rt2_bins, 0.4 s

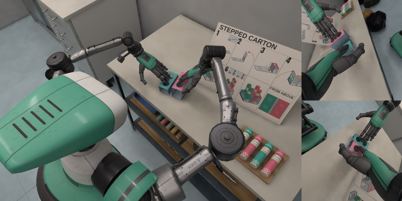R 596 -86 99, 5 -34 -94, -8 94 -35, 62, tips 90 72 72, 27 143 96, 4 154 101, -18 145 97, -39 124 84. L 548 188 41, -1 9 -100, -23 97 9, 61, tips 90 -72 73, 27 -144 96, 4 -151 104, -18 -145 97, -39 -125 83. Base. Camera 59 -368 878, 37 44 -82, 65 -75 -10

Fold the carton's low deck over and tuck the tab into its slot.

0 128 128 128 128 128 128 129 128 128 128 128 128 128 128 127 128 128 128 128 128 128 128 128 128 127 128 128 128 88 128 128 128 128 128 128 130 125 125 128 128 128 128 128 128 128 128 128
